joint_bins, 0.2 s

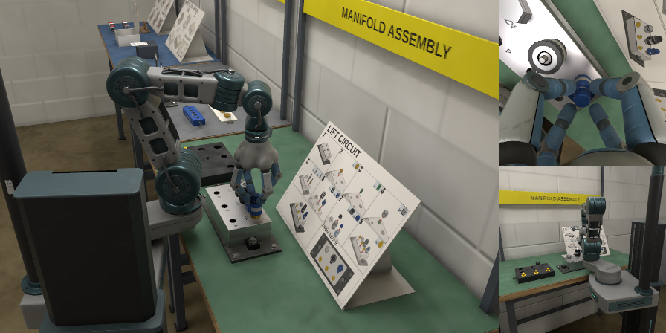R joints 68 26 -28 133 1 75 64, 109 -347 1036, 0 0 -100, -93 -38 0, 33, tips 0 -26 157, 26 0 157, 0 26 157, -26 0 158. Torso joints 578. Base. Camera -922 -248 1701, 87 -7 -49, -7 -100 1

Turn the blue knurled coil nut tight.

145 100 125 129 125 131 52 53 128 128 128 128 128 128 128 128 128 128 128 128 127 128 128 128
